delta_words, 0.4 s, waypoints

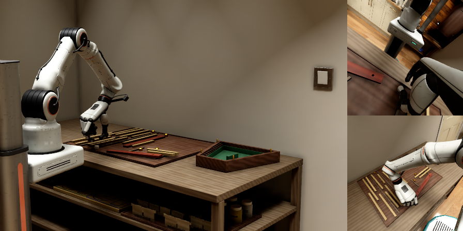R -374 546 2332, 2 100 -2, -65 0 -76, 16, tips 24 40 154, 24 93 157, 9 62 105, -14 57 94, -30 56 85. Base. Camera 1414, 0 18 98, 100 0 0

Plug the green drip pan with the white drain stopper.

R down 41 near 2 tipaway 1 tipleft 1 open 1t500500500i500500501m500500500r500500501l500501500 B500500500
